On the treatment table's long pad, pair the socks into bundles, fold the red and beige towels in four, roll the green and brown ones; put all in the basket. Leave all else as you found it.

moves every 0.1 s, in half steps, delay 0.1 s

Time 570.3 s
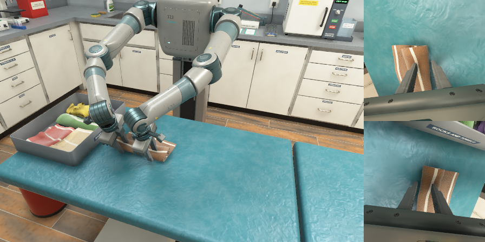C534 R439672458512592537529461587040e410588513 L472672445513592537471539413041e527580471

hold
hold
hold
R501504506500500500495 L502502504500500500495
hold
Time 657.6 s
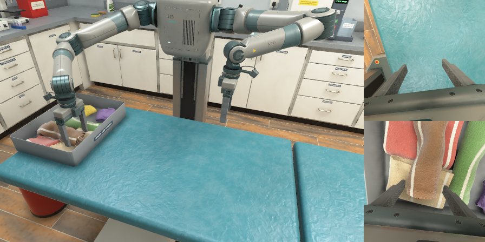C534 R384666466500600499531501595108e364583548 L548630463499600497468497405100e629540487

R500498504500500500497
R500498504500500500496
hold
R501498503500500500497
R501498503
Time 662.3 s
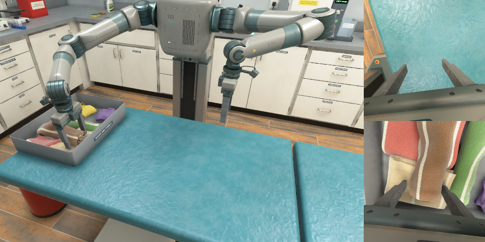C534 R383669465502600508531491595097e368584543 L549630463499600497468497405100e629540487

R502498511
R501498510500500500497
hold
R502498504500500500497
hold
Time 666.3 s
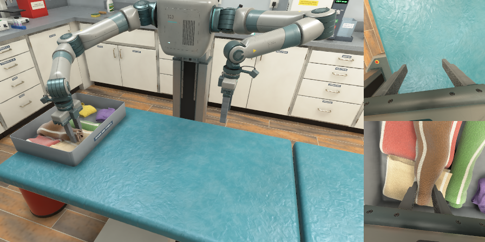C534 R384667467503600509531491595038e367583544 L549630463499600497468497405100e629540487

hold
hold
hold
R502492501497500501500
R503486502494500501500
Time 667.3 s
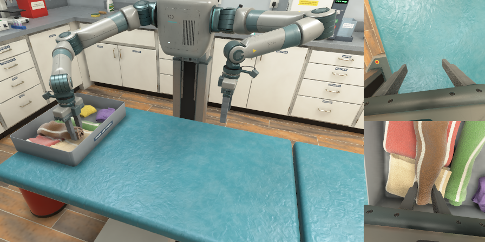C534 R385664467501600503531497595035e365582546 L548630463499600497468497405100e629540487

R520496494485500505500
R520500494486500503500
R520506494486500503500
R518510495489500502500
R515512495491500503500
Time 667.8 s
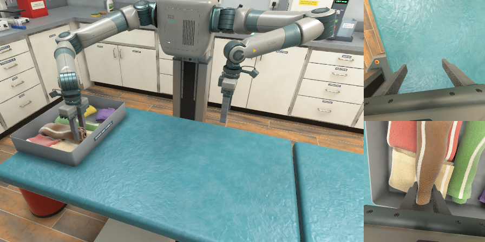C534 R389664465498600493531507595035e363583549 L549630463499600497468497405100e629540487

hold
hold
R502502501
hold
hold
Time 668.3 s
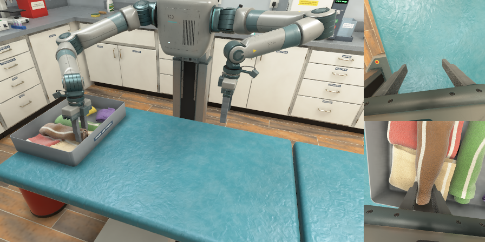C534 R390666464496599490531511594035e363584550 L549630463499600497468497405100e629540487

hold
R501502503506500499515
R501506503509500497500
R501506503509500497500
R501504503
hold
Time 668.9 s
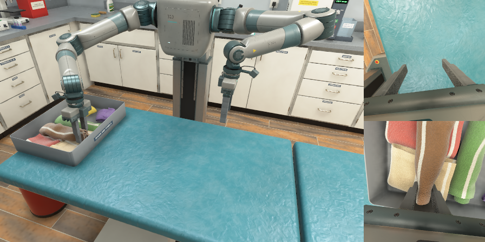C534 R391667464498600494531506595035e365584548 L549630463499600497468497405100e629540487

hold
hold
hold
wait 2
R500496504508500498538
R501494506515500495500e519494474
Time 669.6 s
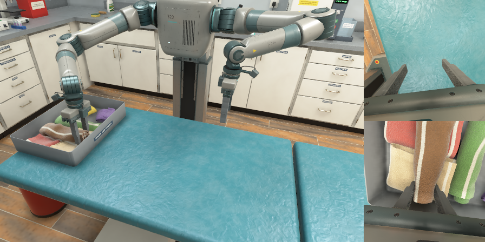C534 R391667464498600495531505595050e365584548 L549630463499600497468497405100e629540487

hold
hold
hold
hold
hold
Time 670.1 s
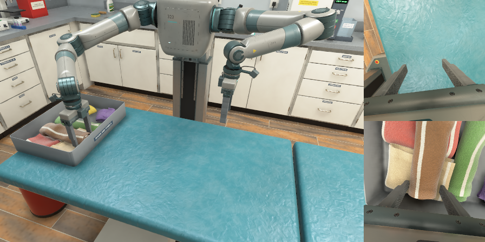C534 R391667465500600501531499595088e367583545 L549630463499600497468497405100e629540487

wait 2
R499482502
R499464502
R493440503
R490424505
R480412509e481452507
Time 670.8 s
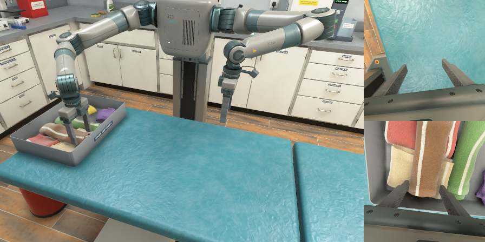C534 R391663465500600501531499595088e366582545 L549630463499600497468497405100e629540487

R470412514497500501500
R458428518
R448448521
R439464525
R429476528
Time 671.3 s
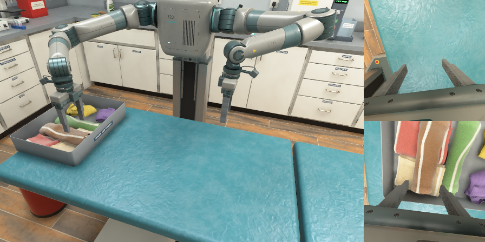C534 R384648467500600500531500595088e361573549 L549630463499600497468497405100e629540487

R418482530
R412486533
R416490531
R428494527
R451496521
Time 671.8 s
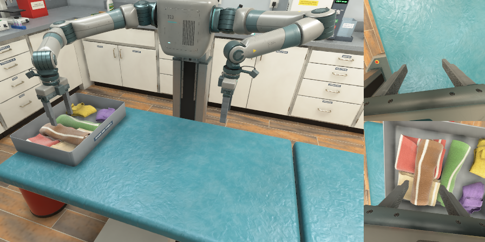C534 R367644473500600500531500595088e355571558 L548630463499600497468497405100e629540487

hold
R491498506
hold
hold
R510478507500500500522
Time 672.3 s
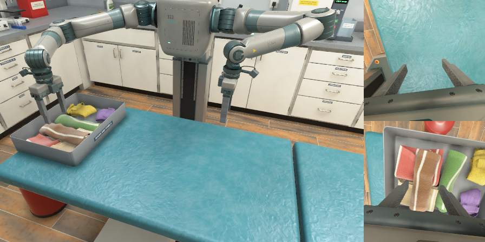C534 R363644475500600500531500595088e354571560 L548630463499600497468497405100e629540487

R523456512497500501500
R543430518e491468511
R560418525
R581420526497500501500
R596430529
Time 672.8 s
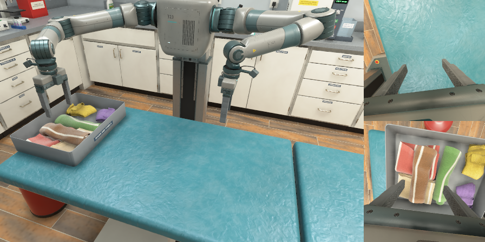C534 R371632478499600498531502595110e352566562 L548630463499600497468497405100e629540487

R610440526497500501500
R620448525
R627456525
R628464526e522488459
R628472526e525490454
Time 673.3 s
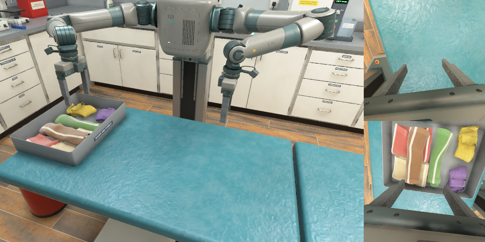C534 R392623482498600497532504595110e353563560 L548630463499600497468497405100e629540487

R628478526e528488449
R627482525e535498442
R627482525e540498438
R628484523e545498434
R628488526
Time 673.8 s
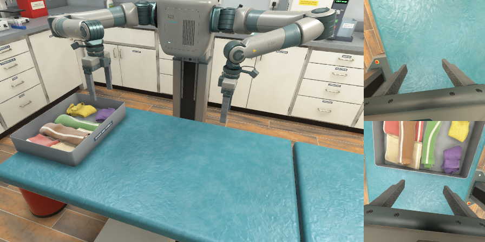C534 R420619486499600497532503595110e360561547 L549630463499600497468497405100e629540487

R630490524
R625490524
R613492521498500499500
R591494518
R559498512
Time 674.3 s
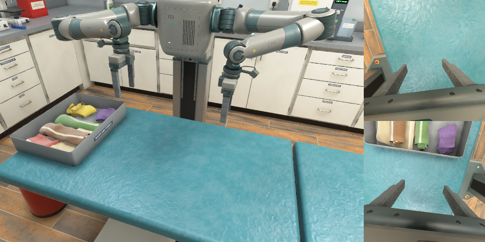C534 R442617490498600497532504595110e369561536 L549630463499600497468497405100e629540487

R531498508
hold
hold
hold
hold
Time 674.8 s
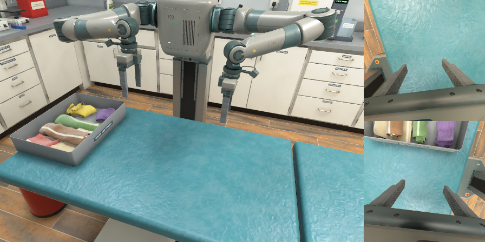C534 R447617491499600496532504595110e373561532 L549630463499600497468497405100e629540487

hold
hold
hold
hold
hold
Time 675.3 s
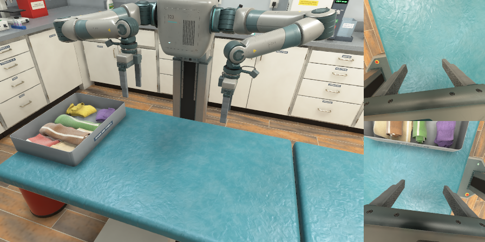C534 R447617490499600496532504595110e373561532 L549630463499600497468497405100e629540487

done
